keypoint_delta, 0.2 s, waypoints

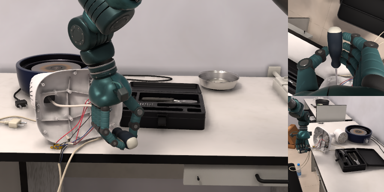R -40 421 941, 28 96 -3, -88 24 -42, 24, tips 0 -23 144, 35 19 146, 12 20 146, -12 18 146, -35 16 146. Camera 510, 1 33 94, 100 -2 0

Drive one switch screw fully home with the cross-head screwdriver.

R499502502486503493512496505t500528489i500487495m500486494r500489497l500490496
